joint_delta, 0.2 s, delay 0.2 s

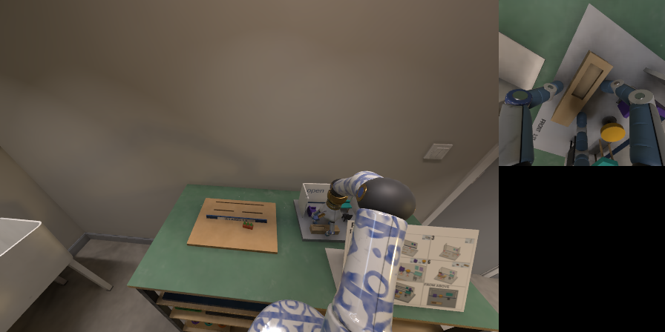R joints 24 44 9 90 -10 47 -14, 551 -158 910, -1 -1 -100, 100 6 -1, 64, tips 0 -40 146, 35 20 147, -35 20 147. Torso joints 580. Base. Camera 28 159 1621, 81 8 -58, 10 -100 0

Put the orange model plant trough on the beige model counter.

R489435515531507524496509t500496501i504503500m496503500 B500500500
